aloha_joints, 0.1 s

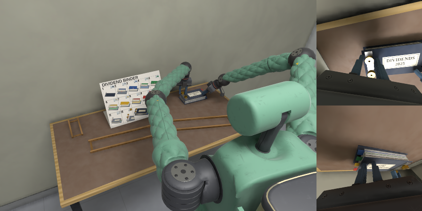R joints -64 143 30 88 145 -14 146, 956 -308 54, 48 39 -78, -63 77 0, 16. L joints 84 -3 -90 42 85 -86 31, 996 -146 61, 0 0 -100, -24 -97 0, 33. Torso joints 579. Base. Camera -267 434 996, 75 -23 -61, -28 -96 2
[1.472, -0.044, -1.563, 0.737, 1.490, -1.502, 0.543, 0.30, -1.123, 2.497, 0.526, 1.531, 2.528, -0.238, 2.554, 0.15, 0.579, 0.000, 0.000, 0.000]

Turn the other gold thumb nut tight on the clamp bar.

[1.461, -0.046, -1.533, 0.734, 1.463, -1.514, 0.994, 0.30, -1.129, 2.500, 0.525, 1.527, 2.528, -0.245, 2.552, 0.15, 0.579, 0.000, 0.000, -0.001]
